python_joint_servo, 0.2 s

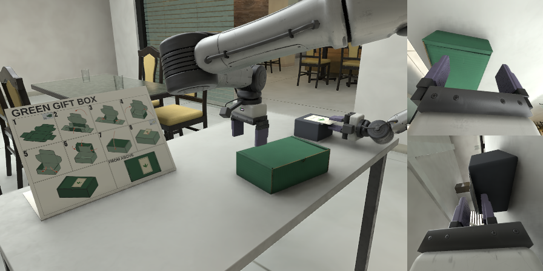R joints 42 45 -88 78 -79 -45 58, 605 -288 74, 97 25 0, 0 0 -100, 26. L joints 70 40 -91 100 72 -79 -24, 506 185 138, 0 0 -100, 100 8 0, 94. Torso joints 413. Base. Camera -226 707 458, 84 -43 -33, -46 -89 -3
right.servo_j([0.738, 0.792, -1.533, 1.358, -1.378, -0.785, 1.014])
right.gripper.move(0.026)
left.servo_j([1.217, 0.697, -1.593, 1.737, 1.256, -1.370, -0.412])
left.gripper.move(0.094)
torso.move(0.413)
base.move(0.000, 0.000, 0.000)

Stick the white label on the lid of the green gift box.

right.gripper.move(0.000)
